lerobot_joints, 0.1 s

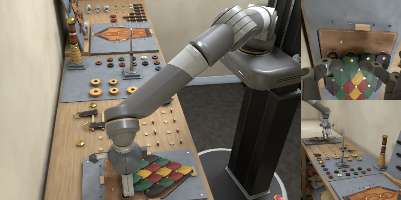R joints -44 68 -35 64 10 74 92, 670 273 36, -7 -12 -99, -22 -97 13, 34, tips 0 -30 158, 30 115 164, 0 27 160, -30 116 165. Torso joints 830. Base. Camera 864 953 861, -30 -75 -59, -93 36 2
{"j1.pos": -43.8, "j2.pos": 68.1, "j3.pos": -34.7, "j4.pos": 64.3, "j5.pos": 10.4, "j6.pos": 74.4, "j7.pos": 92.1, "grip.pos": 22, "thumb_x.pos": 0.0, "thumb_y.pos": -29.8, "thumb_z.pos": 157.8, "index_x.pos": 30.3, "index_y.pos": 115.2, "index_z.pos": 164.0, "middle_x.pos": 0.0, "middle_y.pos": 27.4, "middle_z.pos": 160.2, "ring_x.pos": -30.3, "ring_y.pos": 115.7, "ring_z.pos": 164.5, "t1.pos": 830.2, "forward.pos": 0.0, "left.pos": 0.0, "turn_left.pos": 0.0}

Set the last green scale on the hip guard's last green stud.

{"j1.pos": -43.7, "j2.pos": 68.5, "j3.pos": -34.6, "j4.pos": 64.2, "j5.pos": 10.8, "j6.pos": 73.8, "j7.pos": 92.3, "grip.pos": 20, "thumb_x.pos": 0.0, "thumb_y.pos": -29.0, "thumb_z.pos": 157.3, "index_x.pos": 30.3, "index_y.pos": 115.5, "index_z.pos": 164.4, "middle_x.pos": 0.0, "middle_y.pos": 25.7, "middle_z.pos": 158.9, "ring_x.pos": -30.3, "ring_y.pos": 115.6, "ring_z.pos": 164.6, "t1.pos": 830.2, "forward.pos": 0.0, "left.pos": 0.0, "turn_left.pos": 0.0}
